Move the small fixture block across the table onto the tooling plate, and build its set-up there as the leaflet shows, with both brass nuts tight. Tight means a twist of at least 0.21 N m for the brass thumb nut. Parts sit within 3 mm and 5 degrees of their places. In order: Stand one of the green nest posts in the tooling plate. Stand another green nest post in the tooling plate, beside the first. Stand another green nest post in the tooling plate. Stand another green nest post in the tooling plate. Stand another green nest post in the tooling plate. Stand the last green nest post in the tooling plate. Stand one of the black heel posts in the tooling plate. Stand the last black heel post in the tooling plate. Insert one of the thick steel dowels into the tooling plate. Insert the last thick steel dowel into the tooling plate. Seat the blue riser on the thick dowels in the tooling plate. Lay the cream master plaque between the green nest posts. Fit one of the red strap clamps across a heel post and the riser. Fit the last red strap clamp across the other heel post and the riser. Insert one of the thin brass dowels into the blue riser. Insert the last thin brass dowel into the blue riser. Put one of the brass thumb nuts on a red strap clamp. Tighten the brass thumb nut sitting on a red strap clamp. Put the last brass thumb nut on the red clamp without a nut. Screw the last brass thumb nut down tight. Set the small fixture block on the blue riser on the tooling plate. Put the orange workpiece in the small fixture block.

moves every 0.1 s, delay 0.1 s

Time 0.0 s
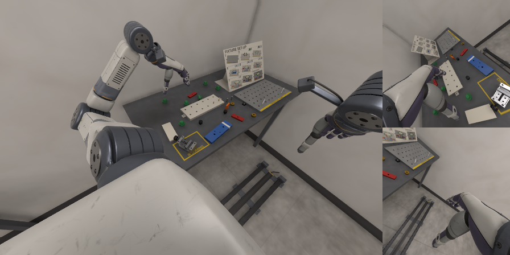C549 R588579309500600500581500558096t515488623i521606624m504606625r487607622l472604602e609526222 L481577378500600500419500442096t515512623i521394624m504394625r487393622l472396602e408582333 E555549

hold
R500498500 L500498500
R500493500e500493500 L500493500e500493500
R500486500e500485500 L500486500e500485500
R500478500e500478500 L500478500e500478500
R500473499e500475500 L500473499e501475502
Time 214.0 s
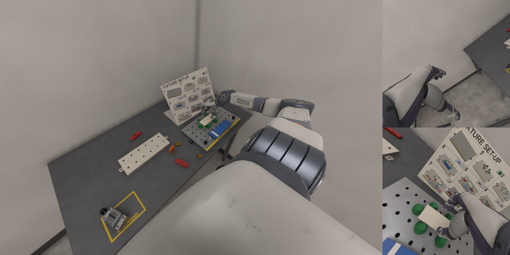C551 R526658412500600499423500564053t515513625i524581625m506582625r490540566l479539559e589581335 L358560192500600500571500430096t515512623i521394624m504394625r487393622l472396602e406573130 E455550

R483496468500480500500t500504500i500496500m500496500
R483496468500479500500t500503500i500498500m500498500
R483495469499479501500t501510498i499494499m500495498r500500498l500500498
R483496468499479501500t500503500i500498500m500498500r499500500l501500500
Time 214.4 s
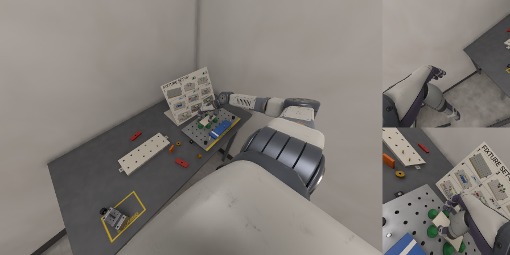C551 R520656400500600500409500542043t515517625i524576626m506576625r490540566l479539559e591578334 L358561192500600500571500430096t515512623i521394624m504394625r487393622l472396602e406573130 E455550

R483496468499480500500t500499500i500501500m500501500r500500501l500500501
R483497468500479500500
R483497468500479500500
R483498468500480501500
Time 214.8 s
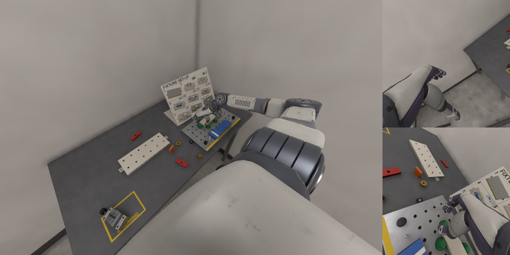C551 R514655389500600500402500518039t515520624i524574625m506574625r490540566l479539559e592579334 L358560192500600500571500430096t515512623i521394624m504394625r487393622l472396602e406573130 E455550

R482497468500480500500t500499500
R482498468499479500500
R483498469499479500500
R483499468499479500500
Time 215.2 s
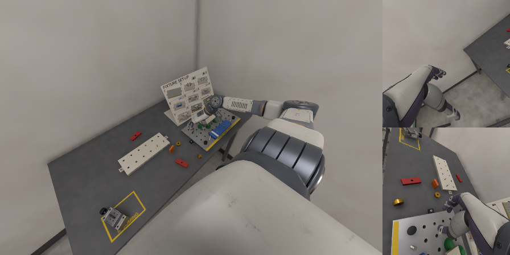C551 R506654375500600500401500487041t515519624i524575625m506575625r490540566l478539560e591581334 L358560192500600500571500430096t515512623i521394624m504394625r487393622l472396602e406573130 E455550

R483500469500480500500
R483501468500480500500
R483501469500480500500
R483500468500480500500
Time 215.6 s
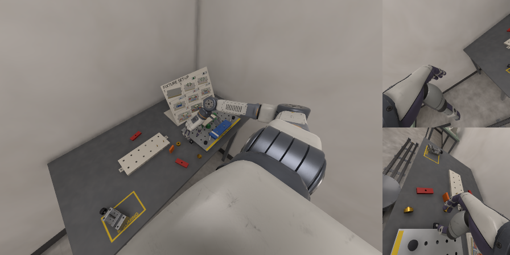C551 R500653363500600500408500460042t515518624i524575625m506575625r490540566l478539560e587586334 L358560192500600500571500430096t515512623i521394624m504394625r487393622l472396602e406573130 E455550

R483500469500479500500
R483501468499479500500
R483502468499480500500
R483502468500480500500
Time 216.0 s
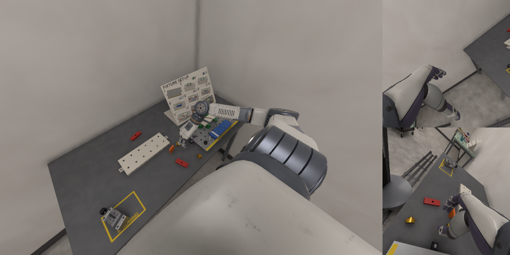C551 R493654350500600500423500436042t515518624i524575625m506575625r490540566l478539560e582592335 L358560192500600500571500430096t515512623i521394624m504394625r487393622l472396602e406573130 E455550

R483503469500480500500
R483510470500480500500
R485520472500482500500
R490532481500488500500
